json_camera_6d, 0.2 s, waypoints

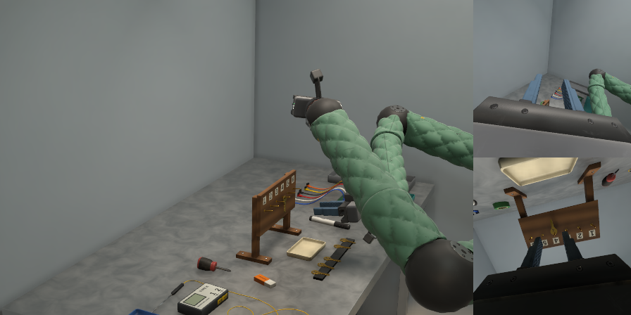R 238 143 1802, -88 5 48, -45 26 -85, 40. L 184 -143 1634, -7 -26 96, 99 10 10, 40. Camera 803, 0 -96 -30
{"right": {"position": [0.238, 0.143, 1.802], "rotation": [0.165, 0.964, 0.209, -0.452, 0.262, -0.853], "gripper": 0.040}, "left": {"position": [0.184, -0.143, 1.634], "rotation": [0.126, -0.960, -0.251, 0.989, 0.103, 0.103], "gripper": 0.040}}

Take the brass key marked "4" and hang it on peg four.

{"done": true}
